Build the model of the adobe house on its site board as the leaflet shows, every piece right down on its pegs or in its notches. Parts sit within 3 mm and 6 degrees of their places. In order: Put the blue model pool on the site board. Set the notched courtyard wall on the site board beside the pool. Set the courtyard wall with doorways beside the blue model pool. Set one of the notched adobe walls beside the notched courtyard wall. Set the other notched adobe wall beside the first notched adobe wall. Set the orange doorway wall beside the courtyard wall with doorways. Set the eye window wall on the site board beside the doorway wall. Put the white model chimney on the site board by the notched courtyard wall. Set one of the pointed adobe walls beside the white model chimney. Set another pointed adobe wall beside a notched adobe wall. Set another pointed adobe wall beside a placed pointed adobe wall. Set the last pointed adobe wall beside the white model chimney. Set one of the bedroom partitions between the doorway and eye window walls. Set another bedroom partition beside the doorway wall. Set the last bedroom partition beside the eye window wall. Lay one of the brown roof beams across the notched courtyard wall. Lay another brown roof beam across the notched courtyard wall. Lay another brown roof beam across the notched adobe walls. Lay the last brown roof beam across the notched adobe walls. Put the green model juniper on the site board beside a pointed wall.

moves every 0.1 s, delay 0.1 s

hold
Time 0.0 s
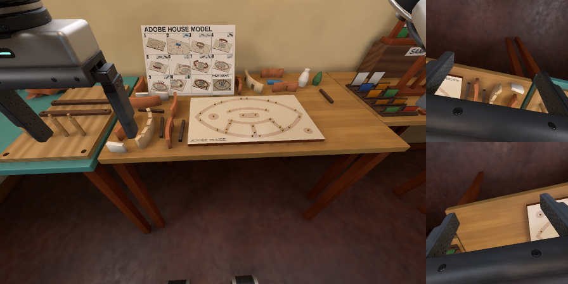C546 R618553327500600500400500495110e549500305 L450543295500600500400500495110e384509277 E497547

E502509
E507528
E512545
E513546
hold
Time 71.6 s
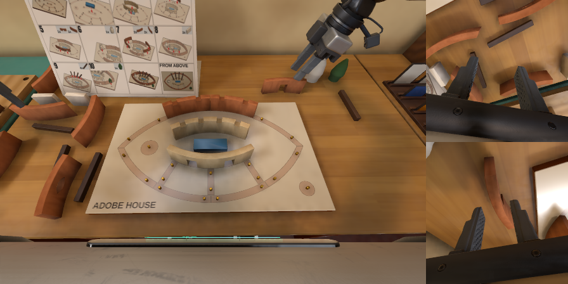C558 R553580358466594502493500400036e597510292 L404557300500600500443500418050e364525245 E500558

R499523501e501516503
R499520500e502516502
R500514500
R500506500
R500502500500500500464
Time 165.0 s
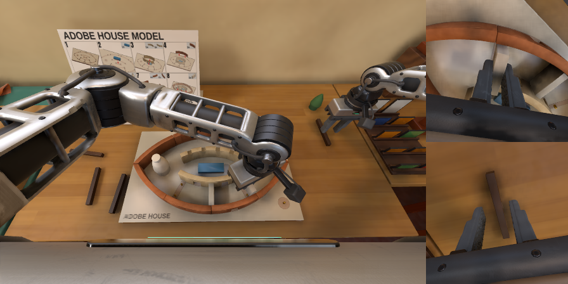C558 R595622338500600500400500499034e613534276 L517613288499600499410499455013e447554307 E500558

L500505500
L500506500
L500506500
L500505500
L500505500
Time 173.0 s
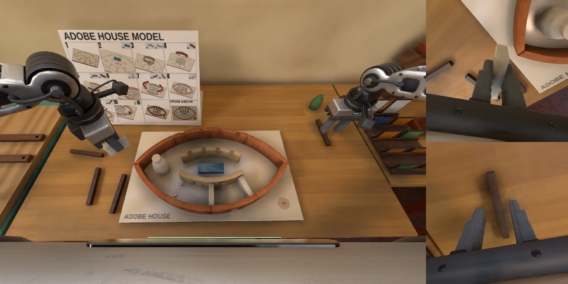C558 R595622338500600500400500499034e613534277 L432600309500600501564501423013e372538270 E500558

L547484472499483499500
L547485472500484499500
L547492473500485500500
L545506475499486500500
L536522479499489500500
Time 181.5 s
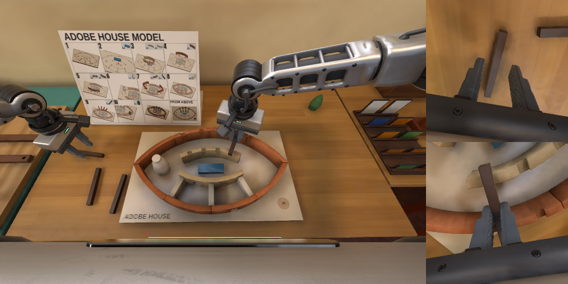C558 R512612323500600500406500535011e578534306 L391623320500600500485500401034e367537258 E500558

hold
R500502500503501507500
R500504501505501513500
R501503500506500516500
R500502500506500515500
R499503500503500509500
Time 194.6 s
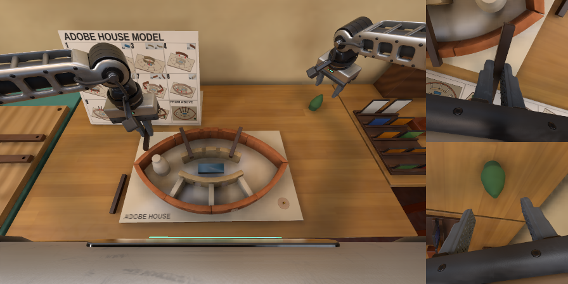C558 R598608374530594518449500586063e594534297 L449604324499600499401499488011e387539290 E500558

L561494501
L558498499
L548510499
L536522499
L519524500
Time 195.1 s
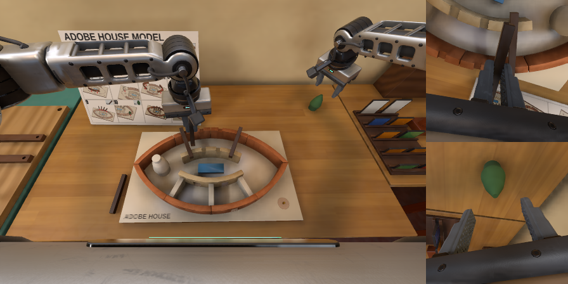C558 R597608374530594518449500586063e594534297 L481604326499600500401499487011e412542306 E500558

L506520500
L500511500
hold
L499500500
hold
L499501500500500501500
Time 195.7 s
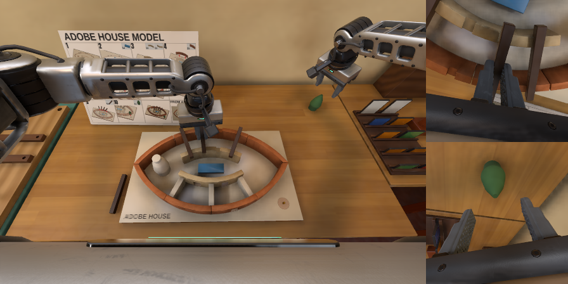C558 R598608374530594518449500586063e594534297 L486612326500600500401500487011e417546306 E500558

L499502500499499507500
L500503500498499514500
L500503500498500517500
L499503500498501516500
L499503500499500509500
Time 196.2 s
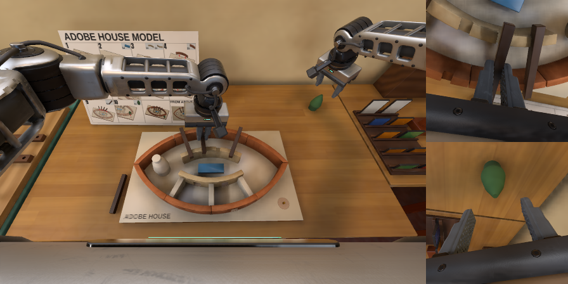C558 R598608374530594518449500586063e594534297 L486613326486599498402485487011e427545309 E500558

L500503500500500503500
L502502500
L503501501500500499500
L502501501501500493500
L501501500502500487500
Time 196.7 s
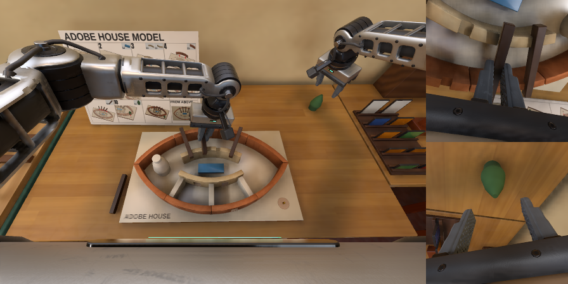C558 R598608374530594518449500586063e594534297 L486615326474597497404474487011e432546310 E500558

L500502500502500483500
L500502500502500483500
L500502500501500490500
L499502500
L499503499
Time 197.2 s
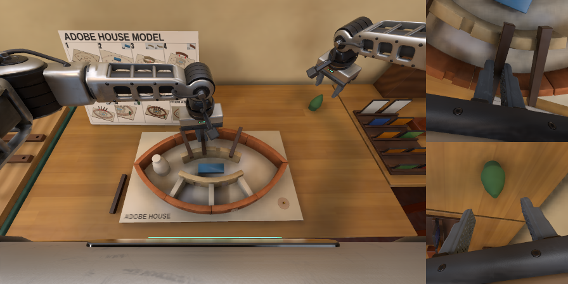C558 R598607374530594518449500586063e594534297 L486615326500600500401500487011e418548306 E500558

L499503499
hold
L500501500
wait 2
L500501500500500500514
L500501500500500500511
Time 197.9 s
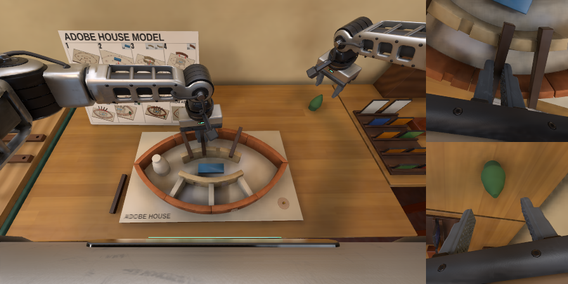C558 R598608374530594518449500586063e594534297 L486616326500600500401500487011e418548306 E500558

hold
hold
L500494500
L500484500
L497469499
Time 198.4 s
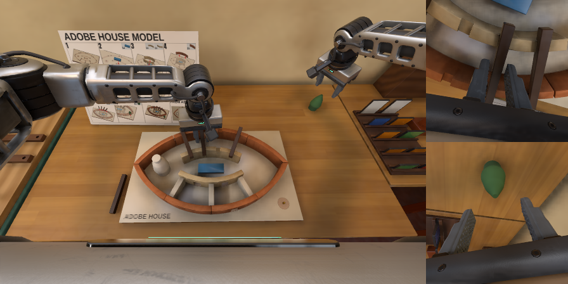C558 R598608374530594518449500586063e594534297 L486616326500600500401500487022e418548306 E500558

L493455498
L481455494500501500504
L463469488500502500500
L450487484499503500497
L444502482499503500500
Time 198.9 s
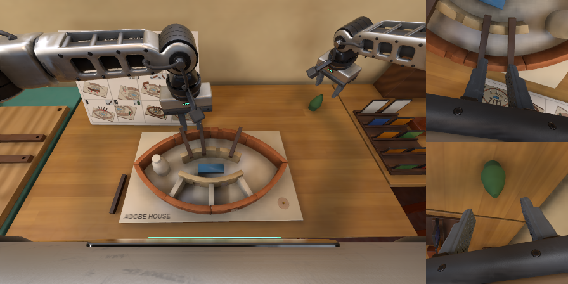C558 R597608374530594518449500586063e594534297 L476596323500600501401500488026e407538304 E500558

L443511481500503500500
L443514481500504500500
L443513482499504501500
L444513481499504501500
L446514477500504500500
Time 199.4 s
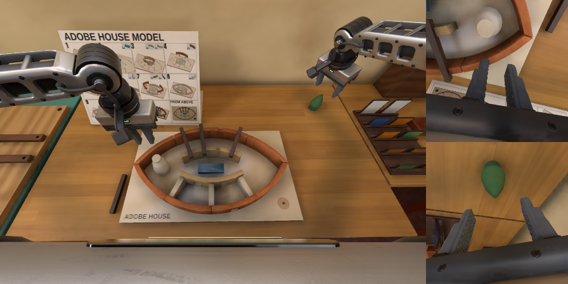C558 R598608374530594518449500586063e594534297 L445600313500600500400500495023e380537283 E500558

L450515470500503500500
L463515461500503501500
L482516451499503501500
L495522453499503500500
L500530465500502500500
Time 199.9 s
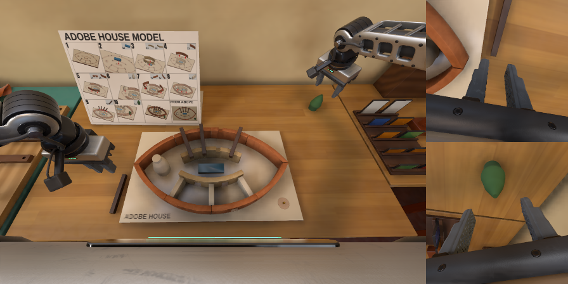C558 R598607374530594518449500586063e594534297 L423609293500600500400500502023e366534254 E500558

L501531480
L501526492
L500517498
hold
hold
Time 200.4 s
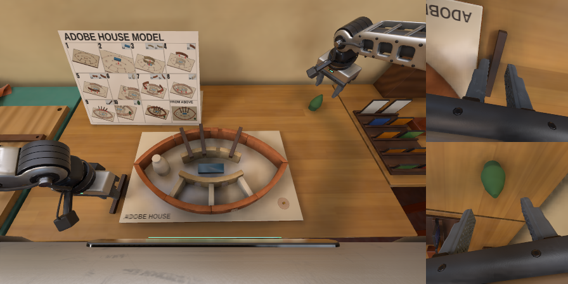C558 R598608374530594518449500586063e594534297 L423623283500600500400500504023e366537252 E500558

hold
hold
L501507506
L501515511e504505515
L500518509
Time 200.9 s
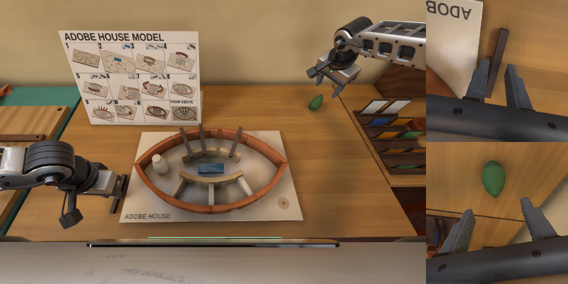C557 R598607374530594518449500586063e594534297 L424625285500600500400500504023e366538253 E500558

L500516506
L500509502
L500502501500500500477
L500500500
hold
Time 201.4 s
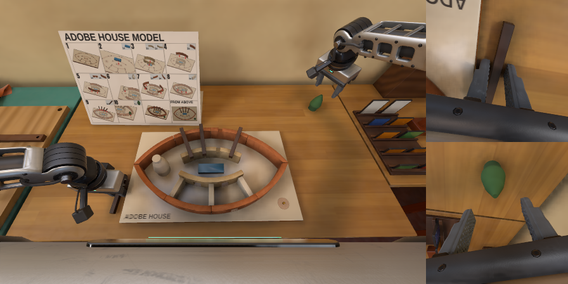C558 R598608374530594518449500586063e594534297 L423631287500600500400500504011e368541258 E500558

hold
L500498500
L500490500
L500479500
L502464501
L506453503
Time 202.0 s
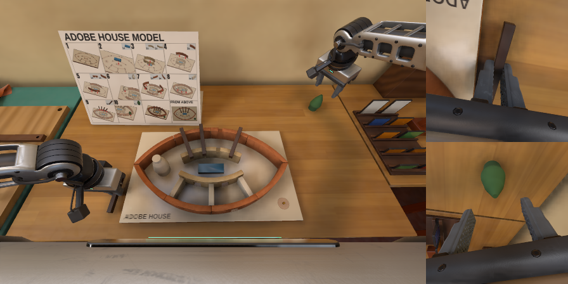C558 R598608374530594518449500586063e594534297 L424627287500600500400500504011e367539256 E500558

L517452509500501500500
L529457515
L540469521499501500500
L548481525e528505563
L551487527500501500500
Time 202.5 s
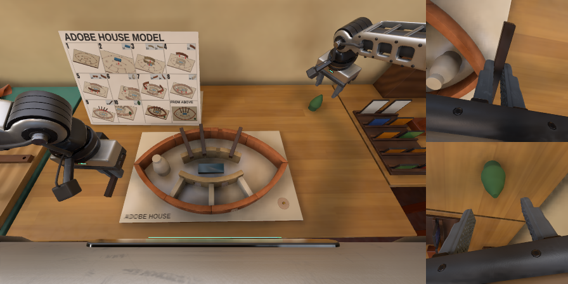C558 R598608374530594518449500586063e594534297 L436603293500600500400500505011e370536266 E500558

L552489527500502500500
L552490526
L551491526501502499500
L551491527501502499500
L551490527
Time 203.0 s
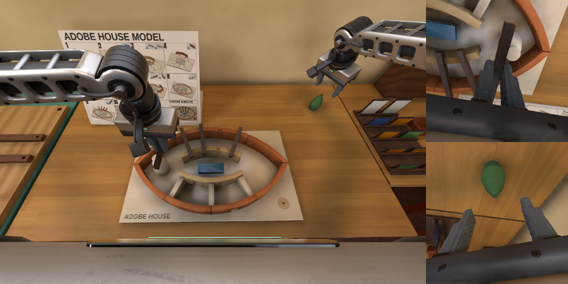C558 R598607374530594518449500586063e594533297 L464596308500600500400500508011e393538296 E500558

L551491526500501500500
L550495526500502500500
L547508525
L540523521501501499500
L525535513
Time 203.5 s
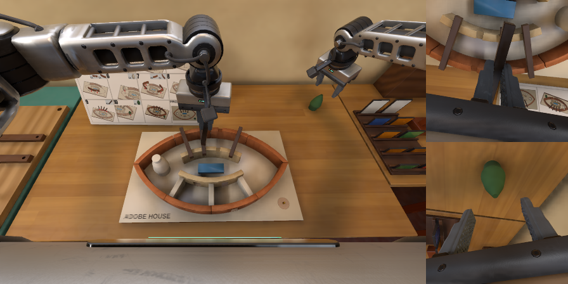C558 R598607374530594518449500586063e594533297 L489593321499600499401499510011e421538309 E500558

L510540507
L502533503
L500522501
L499511500
hold
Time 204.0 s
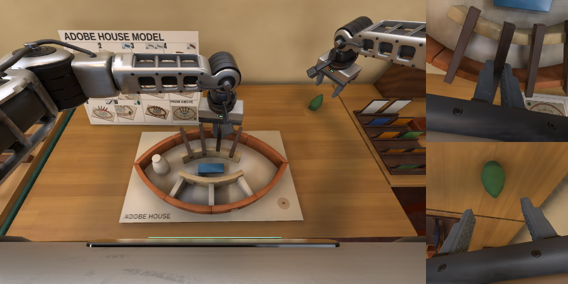C558 R598607374530594518449500586063e594534297 L499610326500600500401500511011e430546309 E500558

hold
hold
L500502500501500507500
L499504500502500515500
L499504500502500518500
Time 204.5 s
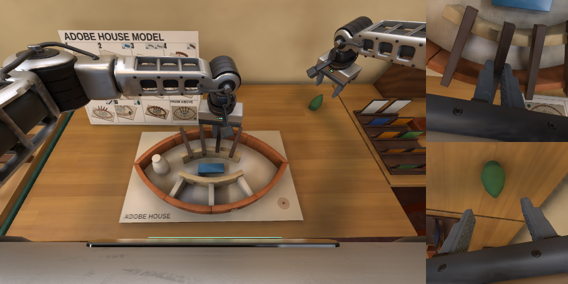C558 R598607374530594518449500586063e594534297 L499612326496600500401496511011e432546309 E500558

L499503500502500516500
L500502500501500509500
L500503500
L502502500
L503501500500500499500
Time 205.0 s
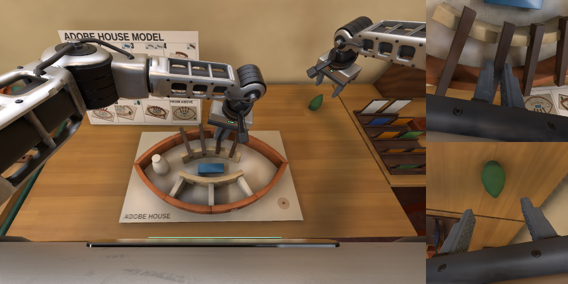C558 R598607374530594518449500586063e594534297 L498614326474597503404474510011e444545310 E500558

L503501500499500493500
L501501500499500487500
L500502500499500483500
L500502500498500484500
L499502500498500490500
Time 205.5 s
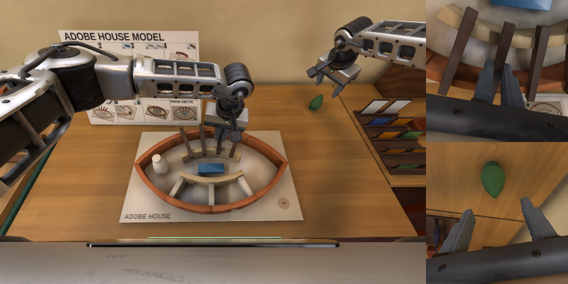C558 R598607374530594518449500586063e594534297 L499615326491600501401491511011e435547310 E500558

L499502500
L499503500
L499503500
hold
L500501500
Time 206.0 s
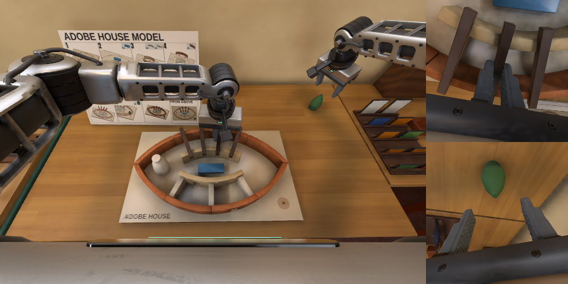C558 R598607374530594518449500586063e594534297 L499616326500600500401500511011e430548309 E500558

hold
hold
L500501500500500500514
L500501500500500500511
hold
hold
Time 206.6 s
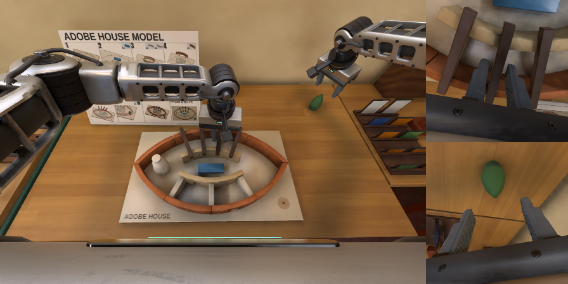C558 R598607374530594518449500586063e594534297 L499616326500600500401500511022e430548309 E500558

R500506500 L500494500
R500517500 L499482500
R500529500 L493469499500498500528
R500538500 L482458495500495500500
R500537500 L468459491500492500500
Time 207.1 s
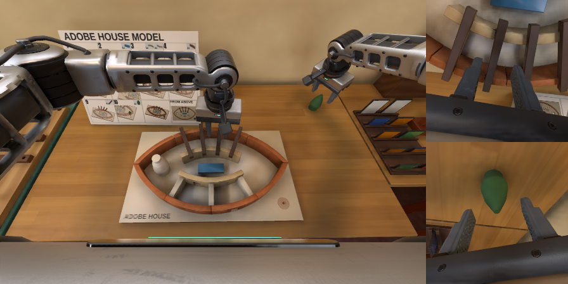C558 R598617374530594518449500586063e592537298 L497606325500600500400500509050e428545309 E500558

R499529500 L454469487500487500500
R499517500 L445479485499483500500
L442485484499481500500
R500501500500500500460 L442488484500480500500
R500500500500500500460 L442488484500479501500
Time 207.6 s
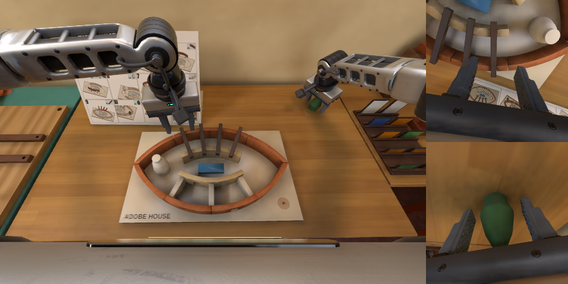C558 R597628374530594518449500586063e587545299 L469592318500600501402501480050e402537302 E500558

R500500500500500500460 L442488484499478501500
R501500500500500500490 L443488484499477500500
R500499500500500500490 L443488484499478500500
R500499500500500500490 L442488484499479500500
R499495497 L442488484499480501500
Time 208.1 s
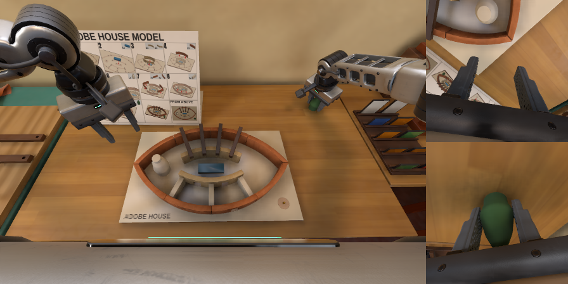C558 R597628374530594518449500586040e587545299 L441586310500600500416501445050e376533278 E500558

R497486492 L442488484500481501500
R492482481500503500500e522479490 L446491484500484500500
R486486465500508500500 L453496486500488500500
R482491454499512500500 L462501490499491501500
R479494447499517501500 L476508494499495501500
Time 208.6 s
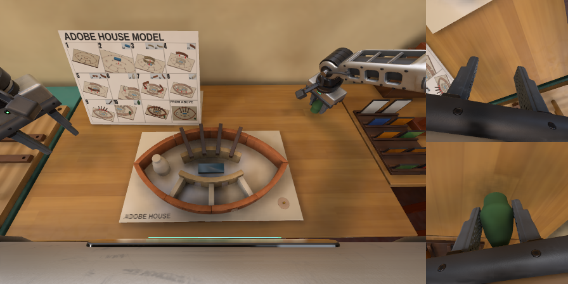C557 R593621362531594516456500590040e596538295 L409581301501600500440501420050e364528246 E500558

R477495443499521501500 L488512497500498501500
R477496442499523500500 L495508499
R478497443499524500500 L499503500500500500500
R477497444500525500500
R476496444500526500500e506498493
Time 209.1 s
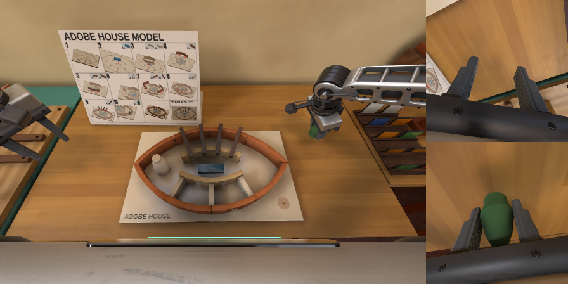C558 R582618335534594504491499600040e606534285 L404584300500600500442500418050e364528240 E500558

R474496445499527500500e503500496
R471497446499527500500
R468497448499526500500
R465497449499524500500
R461496451499522501500
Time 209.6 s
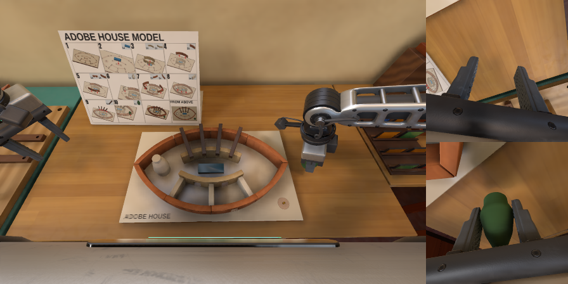C558 R564616302531594486543499590040e608536283 L404585300500600500442500418050e364528240 E500558

R461498453499521501500
R464502457499517500500e485514514
R470506465500512500500e483514514
R482512478500507500500e488512509
R492514490500504500500e494511503
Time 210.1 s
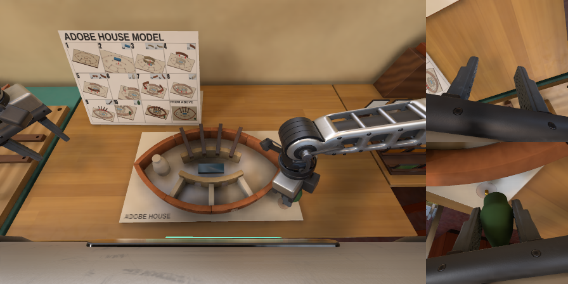C558 R547617281526594477568499574040e601543289 L404584300500600500442500418050e364528240 E500558

R497509497e497506501
hold
hold
R501501500
R502502499499500500500
R502504499
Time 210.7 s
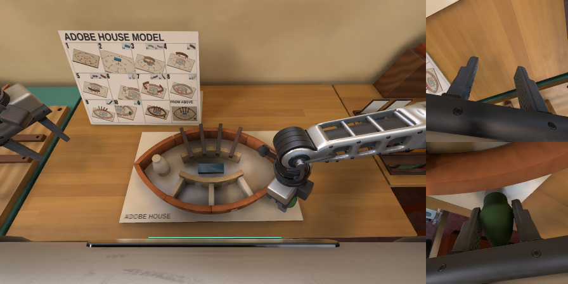C558 R545621278525594476570499571040e599546290 L404585300500600500442500418050e364528240 E500558

R500505500
R500505501
R500505500
R500505500
R500504500
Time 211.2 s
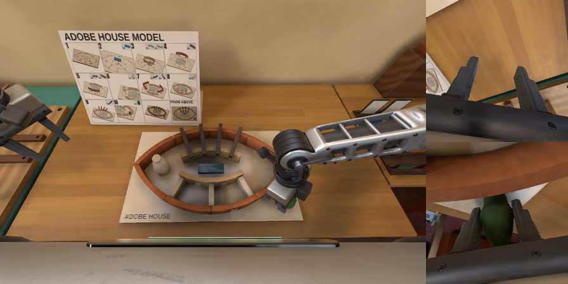C558 R545623278525594476570500571040e599547289 L404585300500600500442500418050e364528240 E500558

R500502500
hold
hold
R500500500
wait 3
R500500500500500500514
R500500500500500500511
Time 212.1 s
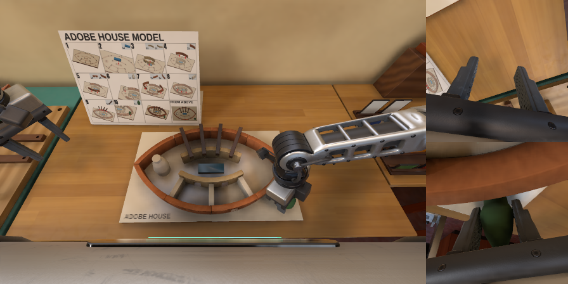C558 R545624278525594476570500571040e599547289 L404585300500600500442500418050e364528240 E500558

hold
hold
R500497500
R500488500
R500475500
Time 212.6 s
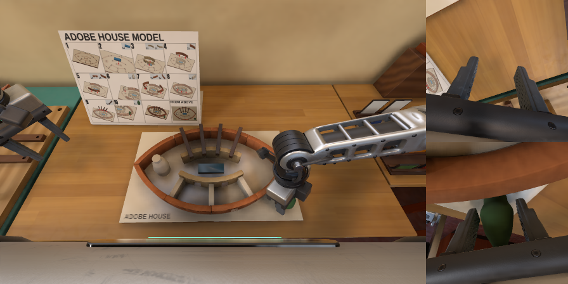C558 R545624278525594476570500571051e599547289 L404585300500600500442500418050e364528240 E500558

R500459500
R502450503501496501509
R504449509502486503500
R508454516503477504500
R513466525503471506500
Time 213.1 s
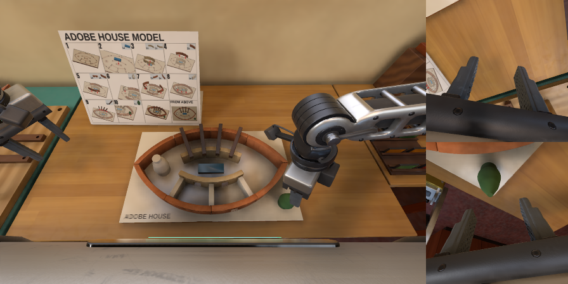C558 R546599281524595482559500580060e603536288 L404585300500600500442500418050e364528240 E500558

R519476530503468507500
R526482528503466508500e526485461
R531486523502466508500
R534487517500466508500
R536487513499466508500
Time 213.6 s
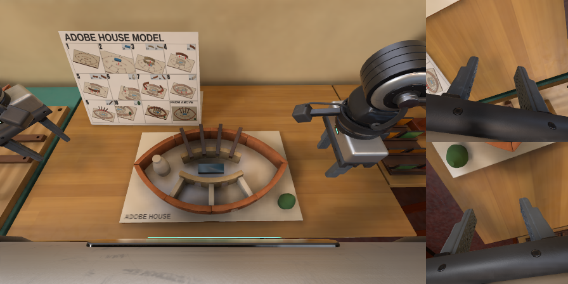C558 R560587294515599499502500600060e616527270 L404585300500600500442500418050e364528240 E500558

R538487509499466508500
R539489507498469507500
R538493507497474505500
R532499506498481504500
R520507503499489502500
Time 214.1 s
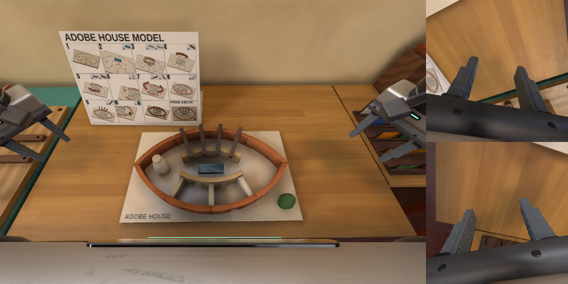C558 R580582299501600501449500586060e624528243 L404585300500600500442500418050e364528240 E500558

R509511501
hold
hold
R500500500500499500500
hold
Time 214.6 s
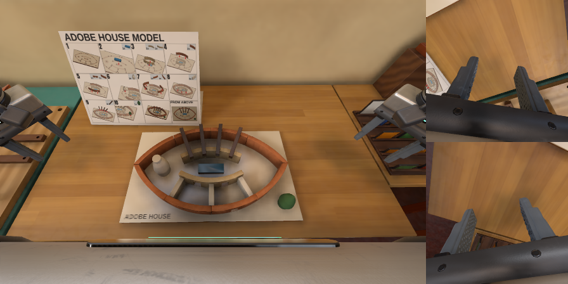C558 R584585300500600500443500582060e624528239 L404585300500600500442500418050e364528240 E500558

hold
hold
hold
hold
hold
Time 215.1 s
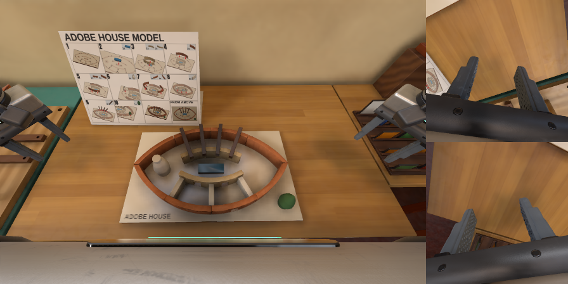C558 R584585300500600500443500582060e624528239 L404585300500600500442500418050e364528240 E500558

hold
hold
hold
hold
hold
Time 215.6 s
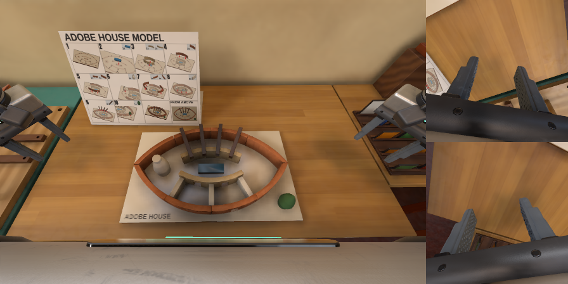C558 R584585300500600500443500582060e624528239 L404585300500600500442500418050e364528240 E500558

done
